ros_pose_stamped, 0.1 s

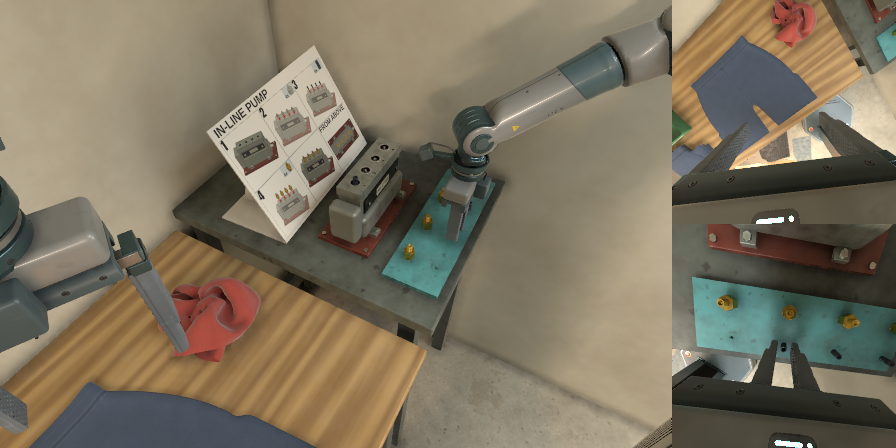R 605 -197 34, 0 0 -100, 49 -87 0, 24. L 411 437 394, 0 0 -100, 0 -100 0, 128. Base. Camera 150 325 752, 62 -31 -72, -50 -87 -5
right_pose: {position: {x: 0.6047, y: -0.1974, z: 0.0345}, orientation: {x: 0.967, y: 0.256, z: -0.001, w: 0.002}}
right_gripper: {position: 0.0240}
left_pose: {position: {x: 0.4108, y: 0.4371, z: 0.3937}, orientation: {x: 1.000, y: 0.001, z: -0.001, w: 0.001}}
left_gripper: {position: 0.1280}
base: {forward: 0.0000, left: 0.0000, turn_left: 0.000}

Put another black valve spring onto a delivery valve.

right_pose: {position: {x: 0.6039, y: -0.1975, z: 0.0347}, orientation: {x: 0.967, y: 0.256, z: -0.001, w: 0.002}}
right_gripper: {position: 0.0000}
base: {forward: 0.0001, left: 0.0000, turn_left: 0.000}
